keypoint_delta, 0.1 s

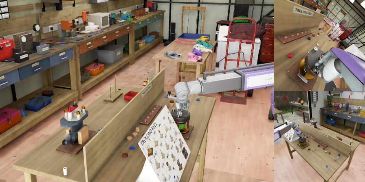R 251 764 1597, 0 100 1, 24 -1 97, 0, tips 6 41 119, 24 58 122, 6 53 121, -8 28 65, -17 31 57. Base. Camera 907, 0 36 93, 100 0 0

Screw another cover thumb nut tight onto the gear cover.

R496499500499500499506500497t510504500i499497499m500501501r500500498l500500500 B500500500
